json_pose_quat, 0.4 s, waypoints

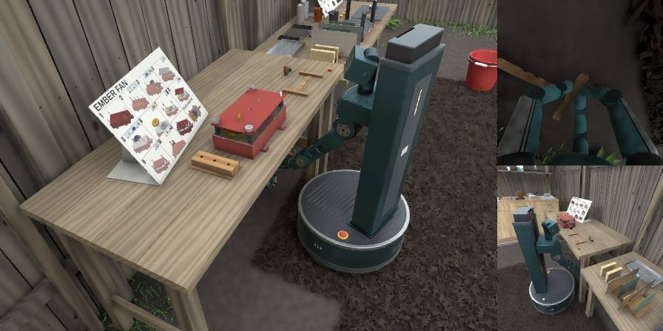R 547 34 43, -7 6 -100, -76 65 10, 7, tips 0 -22 152, 6 3 151, -6 4 148. Base. Camera -592 1151 1543, 59 -50 -64, -68 -73 -6
{"arm": {"position": [0.547, 0.034, 0.043], "rotation": [0.021, 0.417, -0.907, -0.043], "gripper": 0.007, "thumb": [0.000, -0.022, 0.152], "index": [0.006, 0.003, 0.151], "middle": [-0.006, 0.004, 0.148]}, "base": [0.000, 0.000, 0.000]}

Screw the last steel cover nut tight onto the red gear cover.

{"arm": {"position": [0.539, 0.041, 0.043], "rotation": [0.021, 0.418, -0.907, -0.045], "gripper": 0.000, "thumb": [0.000, -0.005, 0.145], "index": [-0.011, -0.006, 0.139], "middle": [0.002, -0.001, 0.143]}}
